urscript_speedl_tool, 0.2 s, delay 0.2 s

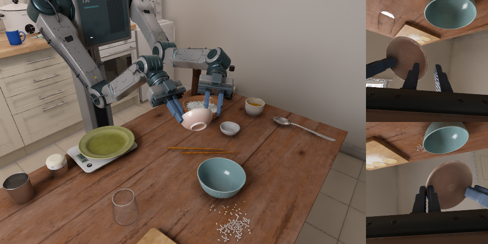R 2 397 631, 51 51 -70, 81 1 59, 4. L 99 392 670, -15 47 -87, 99 8 -12, 29. Camera 631, 1 55 84, 100 -2 0

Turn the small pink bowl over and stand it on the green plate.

speedl(in_tool([0.139, -0.103, -0.088, -0.12, 0.56, 0.14]), a=5) # right
rq_move(254) # right
speedl(in_tool([-0.001, -0.003, -0.033, 0.00, 0.00, 0.00]), a=5) # left
rq_move(189) # left
